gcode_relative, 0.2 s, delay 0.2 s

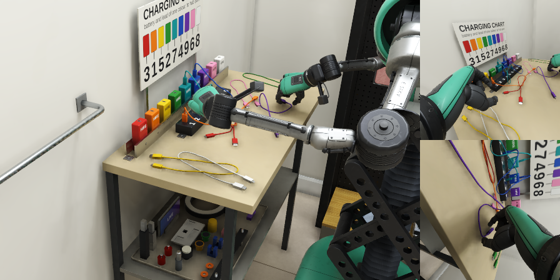R 383 -146 22, 19 -53 -82, 94 33 0, 19, tips 15 23 125, 15 71 126, 6 43 74, -10 41 65, -22 39 60. L 464 301 162, 7 -62 -78, -79 45 -42, 14, tips 15 -26 125, 15 -68 125, 6 -44 74, -10 -40 66, -22 -39 60. Base. Camera 32 1378 744, 33 -80 -50, -92 -40 4

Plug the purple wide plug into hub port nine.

T1 G91 G1 X-0.2 Y1.0 Z18.1 A0.0 B0.0 C0.0 S18.8
T2 G91 G1 X0.0 Y0.0 Z0.0 A0.0 B0.0 C0.0 S13.9
